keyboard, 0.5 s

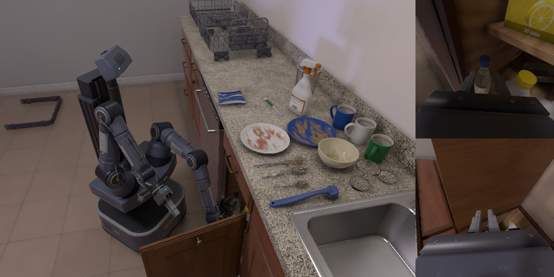R -137 1035 766, 63 51 -58, -38 86 34, 14. L 145 1322 1058, 49 40 77, 85 0 -53, 42. Camera 1555, 0 62 78, 100 0 0

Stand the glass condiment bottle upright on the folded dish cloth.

L> d21 f8 w36
